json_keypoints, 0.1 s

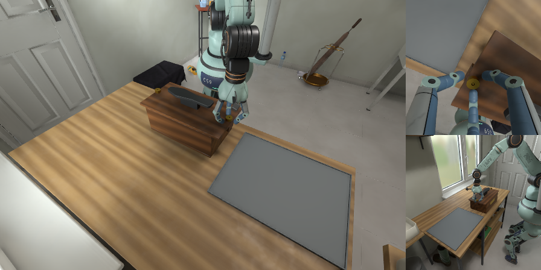R 403 271 142, 0 -1 -100, -1 -100 1, 39, tips 0 -27 147, 24 13 146, -24 14 146. Base. Camera 864 450 561, -59 -36 -72, -54 84 1
{"arm": {"points": [403.6, 271.9, 262.2, 403.5, 300.4, 142.0, 402.8, 241.5, 142.5], "thumb": [0.0, -27.4, 146.6], "index": [23.6, 13.3, 146.1], "middle": [-24.2, 13.8, 146.0]}, "base": [0.0, 0.0, 0.000]}

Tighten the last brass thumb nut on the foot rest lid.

{"arm": {"points": [403.7, 271.8, 263.4, 403.5, 301.5, 143.1, 402.8, 240.4, 143.6], "thumb": [0.0, -28.4, 146.6], "index": [25.9, 15.6, 147.0], "middle": [-24.6, 13.8, 146.1]}, "base": [0.0, -0.1, 0.000]}
